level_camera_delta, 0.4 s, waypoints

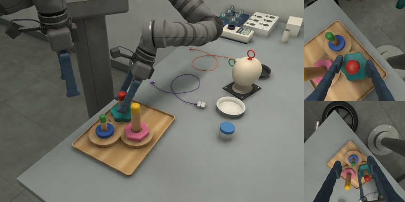R -218 414 580, 0 100 0, -41 0 91, 69. L -99 568 678, -44 87 -23, -19 16 97, 62. Camera 1440, 0 64 77, 100 0 0

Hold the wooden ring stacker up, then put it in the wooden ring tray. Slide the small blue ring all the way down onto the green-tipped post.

R500500500 L507469504499500500500
